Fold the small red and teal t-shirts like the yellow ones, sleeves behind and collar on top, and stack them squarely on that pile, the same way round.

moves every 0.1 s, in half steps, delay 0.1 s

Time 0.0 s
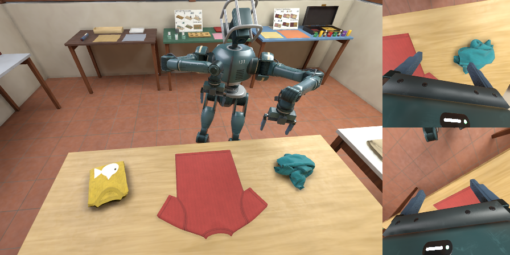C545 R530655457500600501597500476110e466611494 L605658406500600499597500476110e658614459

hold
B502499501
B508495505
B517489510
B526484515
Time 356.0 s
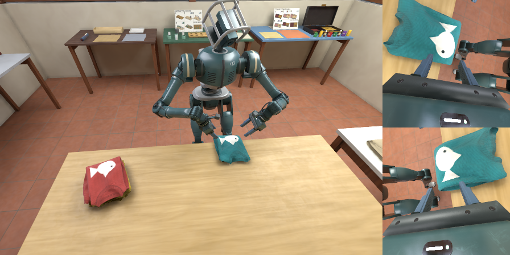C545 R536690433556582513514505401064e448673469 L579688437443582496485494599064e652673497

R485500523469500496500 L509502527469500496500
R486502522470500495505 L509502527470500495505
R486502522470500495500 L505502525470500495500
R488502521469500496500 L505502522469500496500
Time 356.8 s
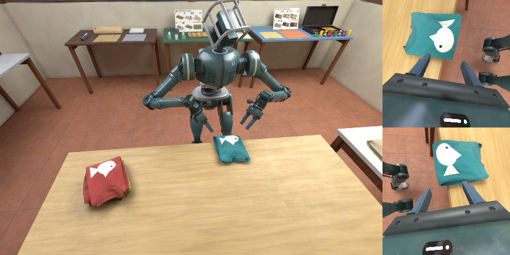C545 R530690443562574474513458410075e430671488 L582689448448574458487542590075e664674519

R492512516469500496500 L502512518471500497500
R492516516472500496500 L500516519471500497500
R493520514472500496500 L501520517470500495500
R492524512470500495500 L502522516470500495500
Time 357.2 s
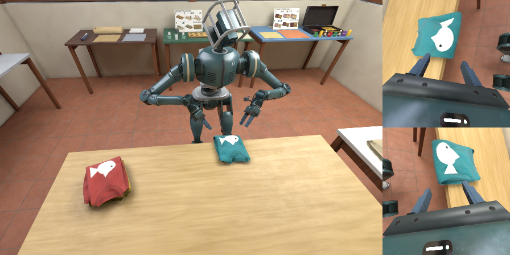C545 R528693446564565458511438422075e425670499 L582692452450564442488562578075e666673532

R495526511470500495500 L500522514472500496500e493512562
R497524512471500497500e499524567 L498522513472500496500e480524566
R498520511471500497500e516542582 L497522508471500497500e470534571
R497520508472500496500e533560606 L498522503471500497500e445552584
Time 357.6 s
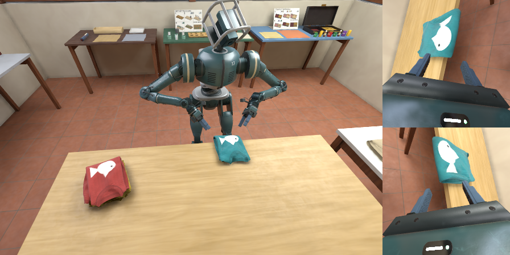C545 R528698449566551445509422438075e424675514 L582697455452551429491578562075e663678546

R499520502472502496500e551564612 L497520501472500496500e421562592
R503522499473502497500e556554597 L496520499473500494500e415554583
R509522497473500497500e556542575 L492520495473498494500e421542563
R515520495473500497500e554534557 L487520491472498496500e430532545
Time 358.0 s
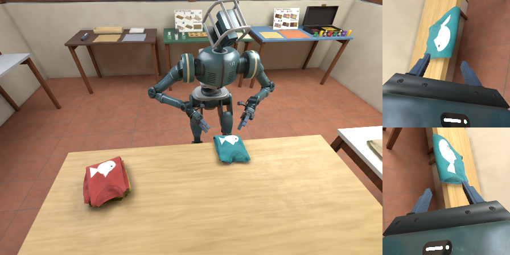C545 R528702449568536436506410456075e436686535 L581701455453536419494590544075e646689563

R520518494473500497500e549530539 L482518488473500497500e440526530
R522518493476500496500 L482516488476500496500e452522514
R513510494485500497500 L488510492485500497500e475512505
L495504497e492504502
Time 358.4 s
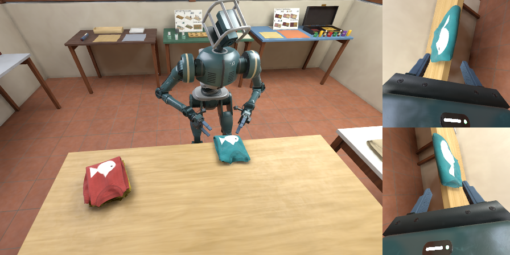C545 R532706448568522430504404474075e443691541 L578705453455522413496596526075e636694568

hold
hold
R514506485 L492504483
R526510472e537530484 L484508466e474526471
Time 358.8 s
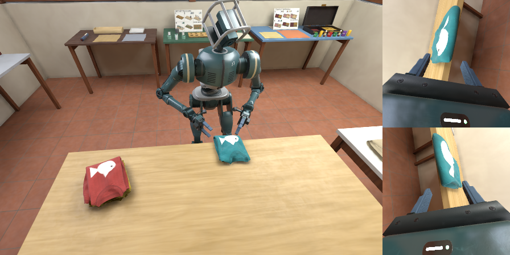C545 R533706448568521430504403474075e445692539 L577705452455521413496597525075e635695566

R531510468e546534485 L480510461e463530469
R529510471e543530483 L481510464e464526471
R525510473e537524484 L483510467e467522474
R523508477e535520487 L487508472e469518477
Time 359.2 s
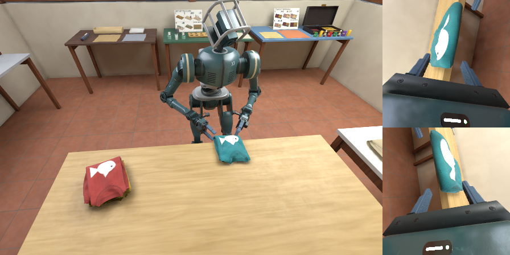C545 R539709441568521430503403475075e454699536 L573707444455521413496597525075e627701560

R515504484e527516491 L492506480e474514485
R509504489 L494504487e482510491
Le492504495
L498500499
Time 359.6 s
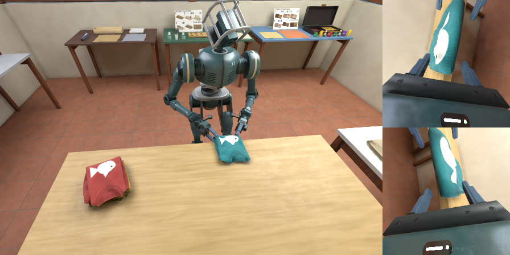C545 R542710437568521430503403475075e458701534 L571708440455521413496597525075e623703557

hold
R500500500500500500491 L500500500500500500491
hold
hold
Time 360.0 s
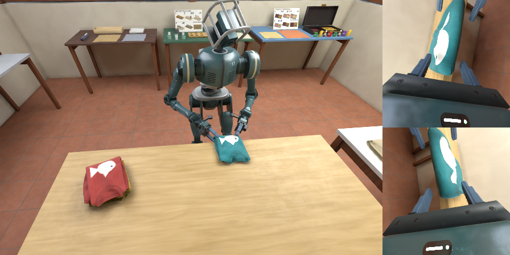C545 R542710437568521430504403475066e458701534 L571708440455521413496597525066e623703557

hold
R500500500500500500490 L500500500500500500491
hold
hold
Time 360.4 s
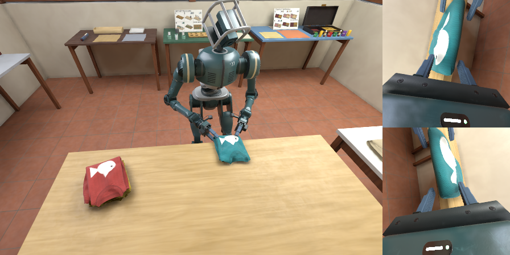C545 R542710437568521430504403475056e458701534 L571708440455521413496597525057e623703557

hold
R500500500500500500491 L500500500500500500490
hold
hold
hold
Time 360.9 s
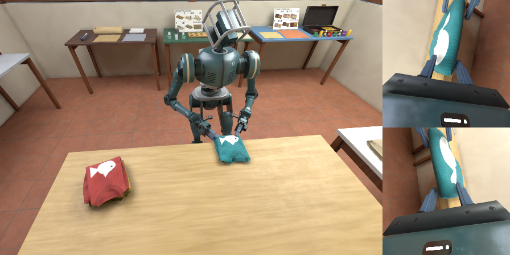C545 R542710437568521430504403475047e458701534 L571708440455521413496597525047e623703557

R500500500500500500490 L500500500500500500491
hold
hold
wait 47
R500500500500500500490 L500500500500500500490
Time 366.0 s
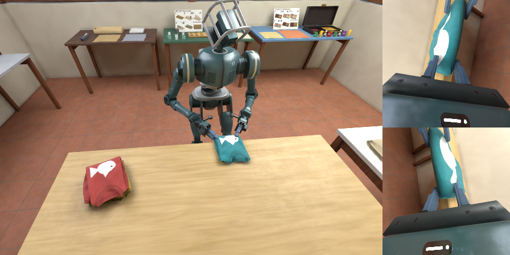C545 R542710437568521430504403475037e458701534 L571708440455521413496597525038e623703557

hold
hold
hold
R500500500500500500490 L500500500500500500490
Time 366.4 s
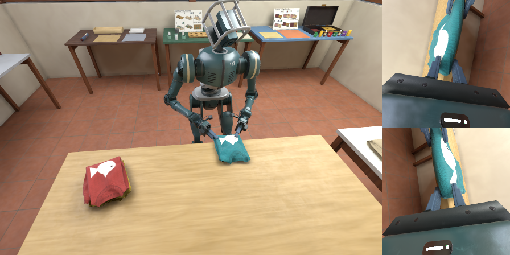C545 R542710437568521430504403475027e458701534 L571708440455521413496597525028e623703557

R500500500500500500490
hold
hold
R500500500500500500492 L500500500500500500491
hold
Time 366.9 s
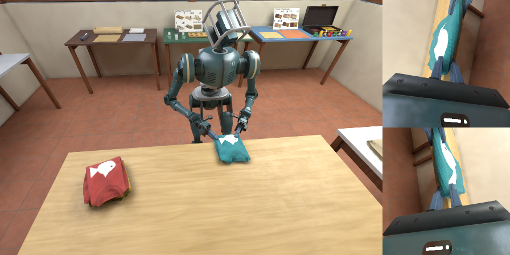C545 R542710437568521430503403475017e458701534 L571708440455521413496597525014e623703557

hold
hold
hold
hold
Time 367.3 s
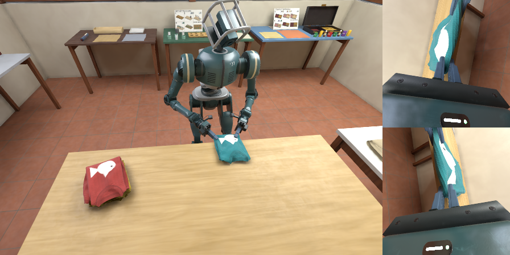C545 R542710437568521430503403475010e458701534 L571708440455521413496597525010e623703557

R500502500502500501495 L500502500500500500495
R500502500502500501495 L500500500500500500495
hold
hold
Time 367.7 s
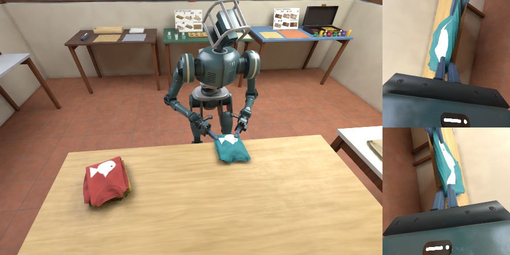C545 R542709437568521430503403475007e458701534 L571708440455521413496597525007e623703557

L500502500
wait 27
R499480497506500502500e525508509 L501478496509500501500e473508497
R500458493513500502500e542514506 L501454491513500502500e456514488
R501446491516500501500e542516491 L502442489515500503500e462514475
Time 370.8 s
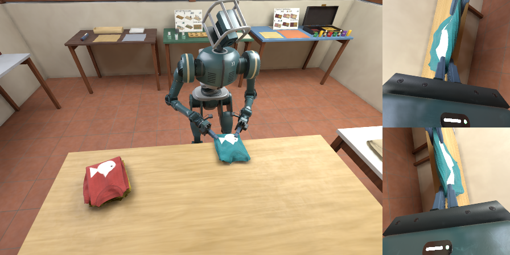C545 R542705437568524431504405470007e463703535 L571703439455525414495595530007e618705556

R502444489515500503500e534514474 L503444488515500503500e475512462
R503444488515500503500 L502446487513500502500e480512454
R502446487513500502500 L502448487513500502500e486510445
R503448485512500503500 L503448485513500502500e490508438
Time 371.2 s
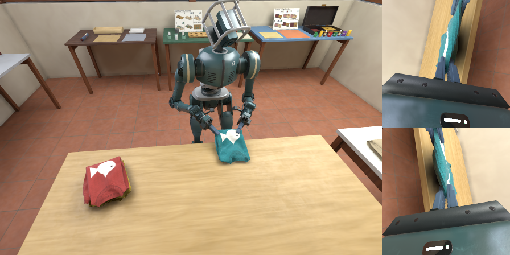C545 R543693434568533434506409460007e469706528 L572691436454533418494591540007e614707547

R503448485511500502500 L501448484511502502500e493506433
R503450485512500500500 L502448482511502502500e507500428
R504450483512500500500e513498422 L502450482512500500500e510496423
R503450481513500502500 L503452481512500500500
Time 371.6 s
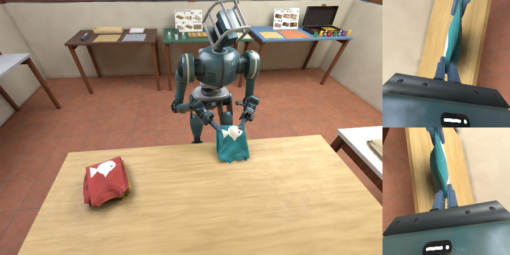C545 R543682430567539437507412452007e474707513 L572680432453540421493587548007e614707531

R502452479513500502500 L504452479513500502500
R504450479511500502500 L504450479511500502500
R504450479509500501500 L503450478509500501500
R503450478507500500500 L504452476507500500500e492476428
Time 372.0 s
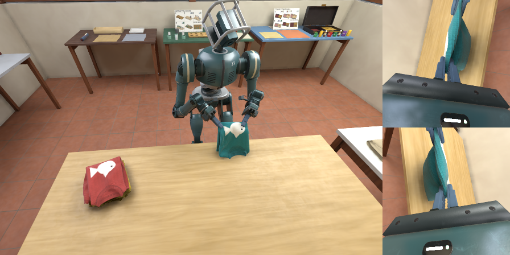C545 R544671426567546441508417445007e478704495 L573669428453546425492583555007e614704513

R504450476504500501500 L504452476504500501500e491476434
R504450476 L504450476e496474440
R503450478 L504450476e499470444
R503450478 L504450476e502468446
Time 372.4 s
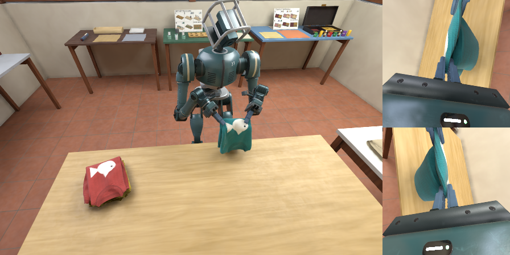C545 R545660420566547442508418443007e483698482 L574658423453547425492582557007e613698499

R503450478 L503450478e512466448
R504450476498500499500 L504450476497500501500e516464451
R505448477 L505450474e522460455
R504448476496500499500 L505448474496500499500e530456458
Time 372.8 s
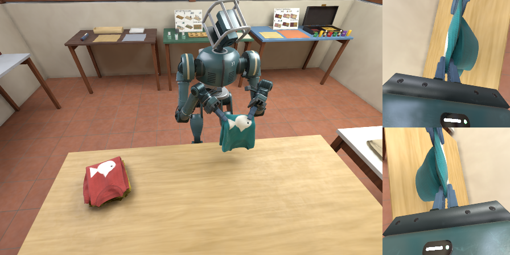C545 R545650416566546441508418444007e485692473 L574649418452546425492582556007e615692491

R503452478e499464461 L505452477
R502472487496500499500 L502470487497500501500
R501490496498500499500
hold
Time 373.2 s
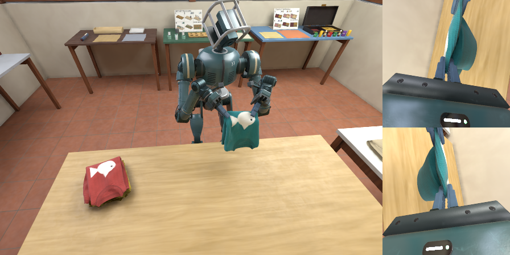C545 R546642412567544440508416446007e486686465 L575640414453544424492584554007e618684483

R500500500
hold
hold
hold
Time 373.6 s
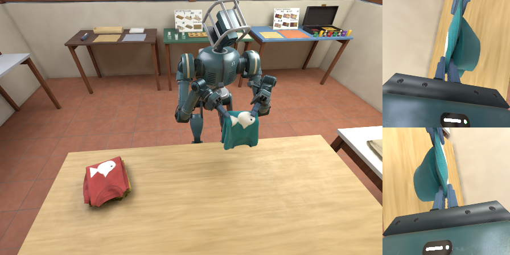C545 R546642412567544440508416446007e486686465 L575640414453544424492584554007e618684483

hold
hold
hold
hold
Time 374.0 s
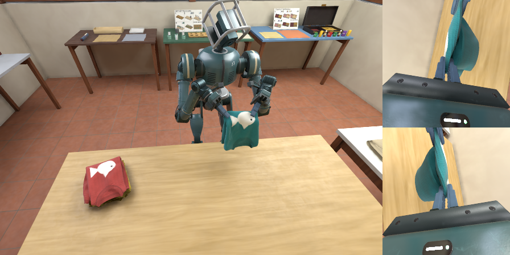C545 R546642412567544440508416446007e486686465 L575640414452544424492584554007e618684483

hold
hold
hold
hold
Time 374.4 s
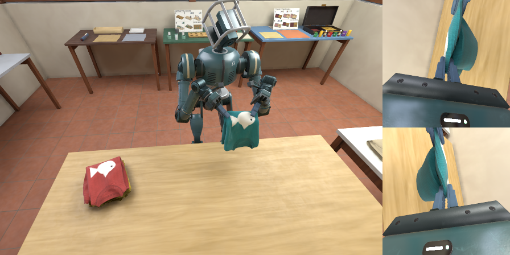C545 R546642412567544440508416446007e486686465 L575640414452544424492584554007e618684483

hold
B500498500
B501496500
L500500500 B501495500
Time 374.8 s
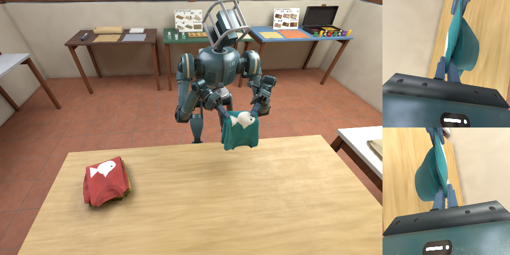C545 R546642412567544440508416446007e486686465 L574640414452544424492584554007e618684483

B501493500
B501491500
B502489500
B502487500
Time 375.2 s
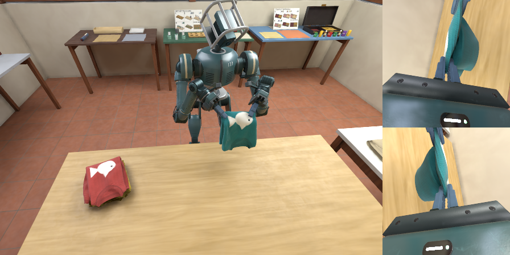C545 R542642411567544440508416446007e483686465 L571640413452544424492584554007e615684482

B502485500
B502483500
B503482500
B503480500
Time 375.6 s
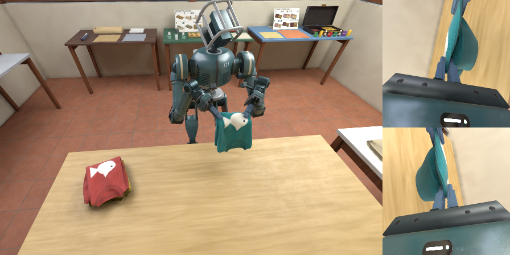C545 R534642409567544440508416446007e475686462 L563640411452544424492584554007e607684480

B504479500
B504477500
B504475500
B504474500
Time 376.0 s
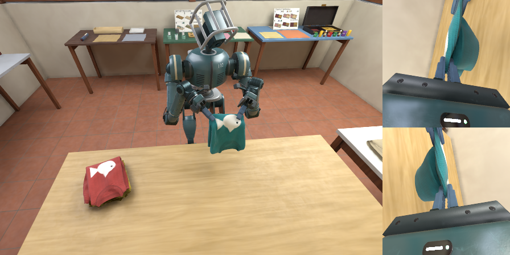C545 R525642405567544440508416446007e465686459 L554640408452544424492584554007e597684477

B504473500
B504471500
B504469500
B505468500
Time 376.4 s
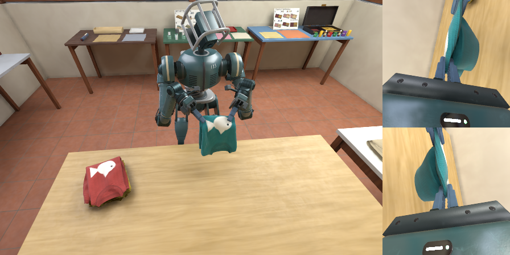C545 R512642402567544440508416446007e453686455 L541640404452544424492584554007e585684473

B505468500
B505467500
B505465500
B506464500
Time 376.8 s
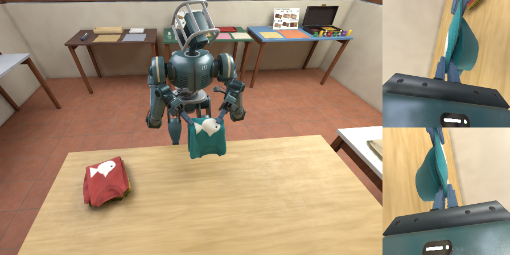C545 R500642398567544440508416446007e442686452 L529640400452544424492584554007e575684470

B506464500
B506463500
B506462500
B506461499
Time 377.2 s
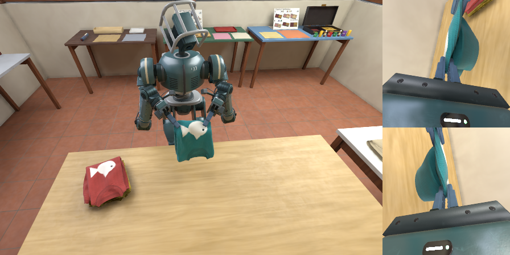C545 R484642393567544440508416446007e427686447 L513640395452544424492584554007e559684465

B506461499
B506461500
B506460500
B506460500
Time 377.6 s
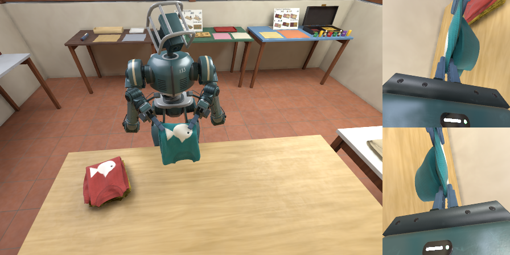C545 R467642388567544440508416446007e410686442 L496640390452544424492584554007e542684460

B506460500
B506460500
B506460500
B506460500
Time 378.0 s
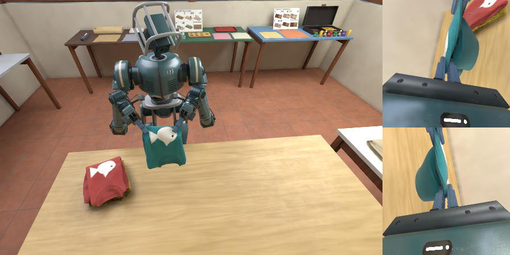C545 R448642382567544440508416446007e388686436 L477640384452544424492584554007e521684453

B506460500
B506460500
B506460500
B506461500
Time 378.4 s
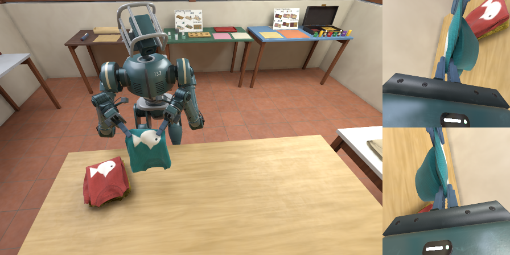C545 R431642377567544440508416446007e371686430 L460640379452544424492584554007e503684448

B506462500
B506463500
B506463500
B505464500
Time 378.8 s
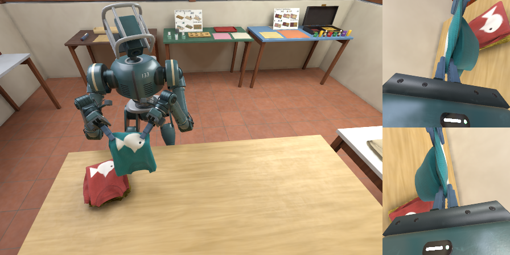C545 R417642372567544440508416446007e359686427 L446640375452544424492584554007e491684444

B505465500
B505466500
B505467500
B505468500
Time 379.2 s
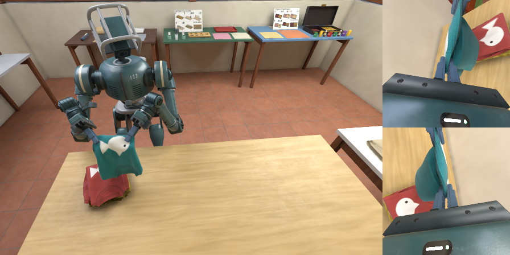C545 R400642367567544440508416446007e340686421 L429640370452544424492584554007e473684439

B505469500
B505471500
B504472500
B504473500
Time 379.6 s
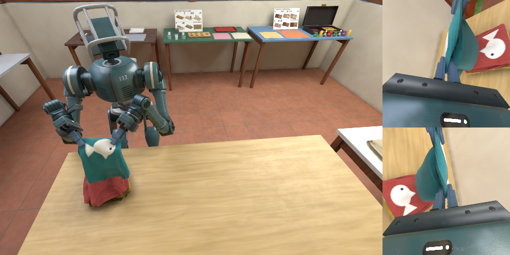C545 R389642364567544440507416446007e331686418 L418640366452544424492584554007e463684436

B504475500
B504477500
B503478500
B503479500
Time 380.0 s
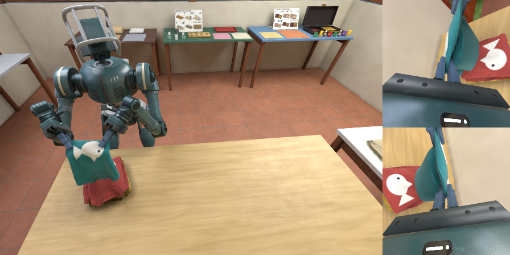C545 R377642360567544440508416446007e317686414 L406640363452544424492584554007e450684432

B503481500
B503483500
B502485500
B502487500
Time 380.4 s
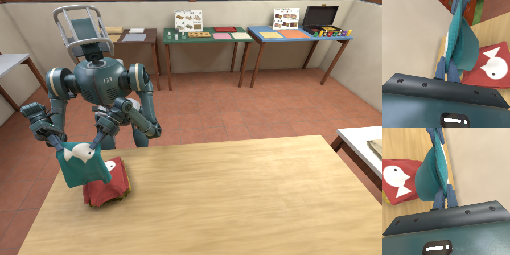C545 R370642358567544440508416446007e310686412 L399640360452544424492584554007e442684429

B502488500
B501490500
B501492500
B501494500
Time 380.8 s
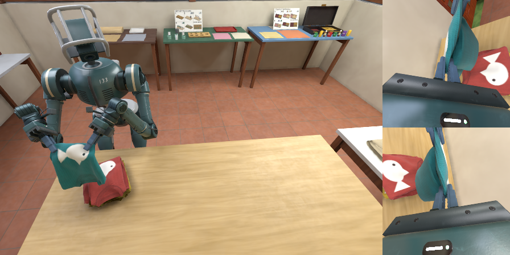C545 R366642357567544440507416446007e306686411 L395640359452544424492584554007e439684428

B501496500
hold
hold
hold
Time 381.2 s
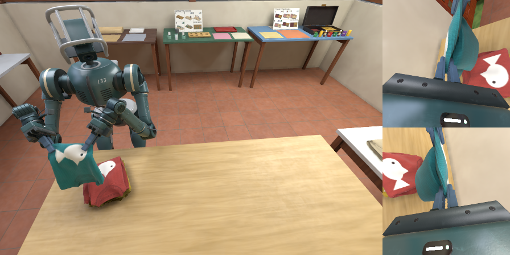C545 R364642357567544440508416446007e305686410 L393640359452544424492584554007e437684428

hold
hold
hold
hold
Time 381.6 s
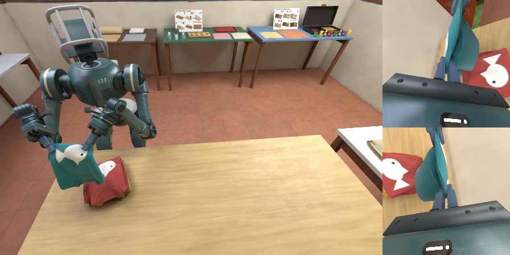C545 R364642357567544440508416446007e305686410 L393640359452544424492584554007e437684428

hold
hold
hold
B499499502
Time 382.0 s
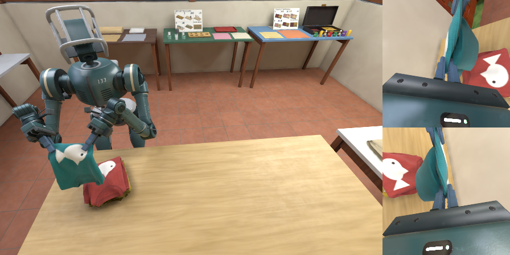C545 R364642357567544440508416446007e305686410 L393640359452544424492584554007e437684428

B496494511
B490486525
B485478539
B481472549
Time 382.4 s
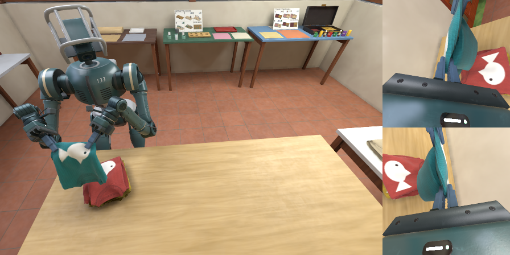C545 R367642360571544445511416447007e304686409 L396641364458544421488584553007e435684436

B480470553
B480471551
B483475544
B487482533
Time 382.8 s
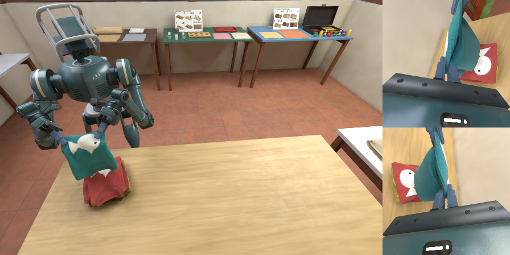C545 R372642369578544456519416449007e303686408 L400640377470544415480584551007e428684454

B493490518
hold
hold
hold
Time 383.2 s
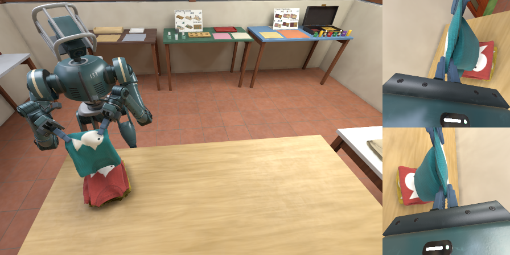C545 R374642370580544459521416450007e302686407 L401641380473544415479584550007e426684457

hold
hold
hold
hold
